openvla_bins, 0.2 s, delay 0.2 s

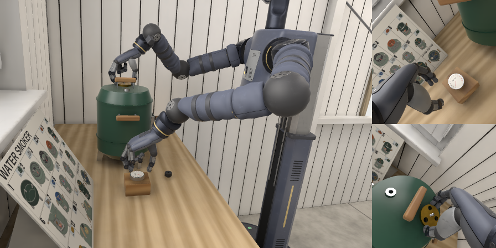R -248 -168 1094, -9 95 30, -96 0 -27, 50, tips 15 13 124, 24 77 125, 6 78 125, -10 42 57, -22 41 52. L -142 134 849, -9 95 31, 100 8 4, 40, tips 15 -19 125, 23 -74 125, 7 -74 125, -10 -40 66, -22 -40 59. Base. Camera 1251, 8 -95 -30

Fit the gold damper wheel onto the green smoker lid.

130 115 123 128 126 127 153 128 126 128 128 130 128 128 130 128 128 128 128 128 128 128 128 128 128 128 128 128 105 128 128 128 128 128 128 128 128 128 128 128 128 128 128 128 128 128 128
